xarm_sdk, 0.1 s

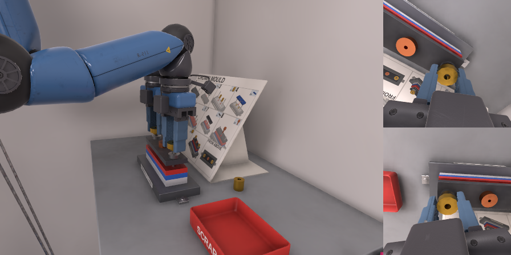R 446 -41 979, -1 0 -100, -25 97 1, 35. L 448 116 976, 0 1 -100, -39 92 1, 33. Base. Camera 268 -539 1159, 39 88 -26, 92 -40 3
right.set_servo_cartesian([445.6, -41.3, 978.7, 179.7, -0.5, -165.5])
right.set_gripper_position(317)
left.set_servo_cartesian([448.1, 115.7, 975.8, 179.7, 0.1, -157.1])
left.set_gripper_position(297)
base.move(0.0, 0.0, 0.0)

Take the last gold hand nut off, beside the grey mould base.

right.set_servo_cartesian([448.3, -42.1, 979.4, 179.8, -0.2, -165.9])
right.set_gripper_position(234)
left.set_servo_cartesian([449.1, 113.7, 975.5, 179.9, -0.1, -154.5])
left.set_gripper_position(235)
base.move(0.0, -0.1, 0.0)
